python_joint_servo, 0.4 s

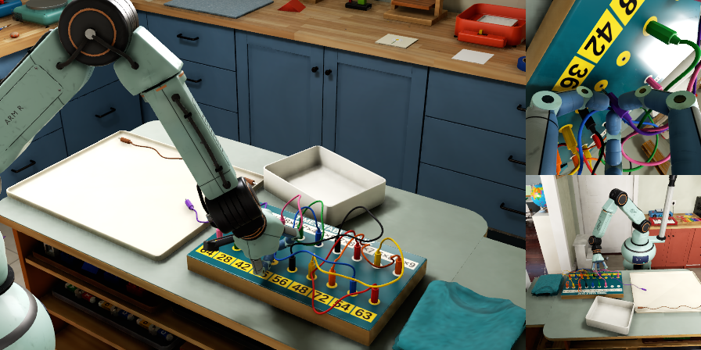R joints 57 34 114 82 44 -139, 374 -349 871, 62 13 -77, 75 17 64, 13, tips 0 -14 133, 13 7 132, -13 8 133. Torso joints 248. Base. Camera -552 -984 1669, 71 50 -49, 57 -82 -2
arm.servo_j([0.988, 0.598, 1.992, 1.439, 0.763, -2.433])
arm.gripper.move(0.013)
arm.move_thumb(0.000, -0.014, 0.133)
arm.move_index(0.013, 0.007, 0.132)
arm.move_middle(-0.013, 0.008, 0.133)
torso.move(0.248)
base.move(0.000, 0.000, 0.000)

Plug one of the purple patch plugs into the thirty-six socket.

arm.servo_j([0.984, 0.610, 1.989, 1.452, 0.759, -2.446])
arm.gripper.move(0.010)
arm.move_index(0.010, 0.007, 0.132)
arm.move_middle(-0.011, 0.007, 0.132)
